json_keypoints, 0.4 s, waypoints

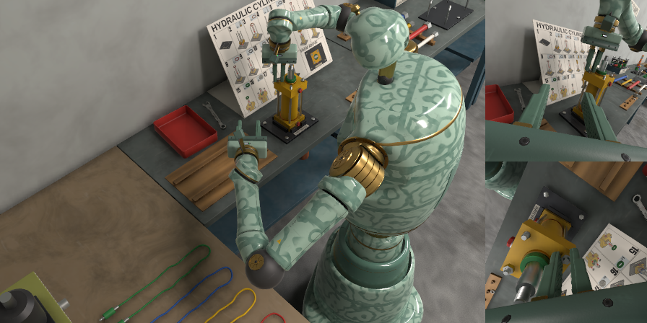R 442 -222 213, 1 1 -100, 93 37 1, 12. L 434 52 235, 35 -93 -3, -94 -35 0, 44. Base. Camera -29 1064 1271, 30 -61 -73, -92 -40 -4
{"right": {"points": [441.6, -223.2, 333.0, 427.5, -228.0, 212.9, 457.4, -216.3, 213.2]}, "left": {"points": [391.4, 164.4, 239.2, 403.9, 41.0, 235.3, 463.6, 63.5, 235.4]}, "base": [0.0, 0.0, 0.000]}

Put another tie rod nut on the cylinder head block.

{"right": {"points": [443.5, -223.1, 331.5, 435.9, -217.4, 211.4, 453.3, -227.4, 211.5]}, "left": {"points": [391.7, 164.3, 239.1, 404.2, 40.8, 235.2, 463.9, 63.4, 235.3]}, "base": [0.1, 0.0, 0.000]}
